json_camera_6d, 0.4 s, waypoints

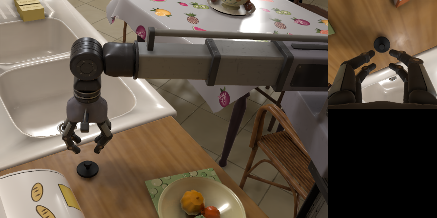R -190 86 959, -12 78 62, -99 -2 -16, 32, tips 18 -24 147, 18 24 147, -18 24 147, -18 -24 147. Camera 1637, 12 -78 -62
{"arm": {"position": [-0.190, 0.086, 0.959], "rotation": [0.113, 0.627, -0.771, -0.987, -0.021, -0.162], "gripper": 0.032, "thumb": [0.018, -0.024, 0.147], "index": [0.018, 0.024, 0.147], "middle": [-0.018, 0.024, 0.147], "ring": [-0.018, -0.024, 0.147]}}

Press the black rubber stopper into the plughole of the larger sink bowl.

{"arm": {"position": [-0.189, 0.089, 0.959], "rotation": [0.113, 0.627, -0.771, -0.987, -0.021, -0.162], "gripper": 0.031, "thumb": [0.018, -0.024, 0.147], "index": [0.018, 0.024, 0.147], "middle": [-0.018, 0.024, 0.147], "ring": [-0.018, -0.024, 0.147]}}
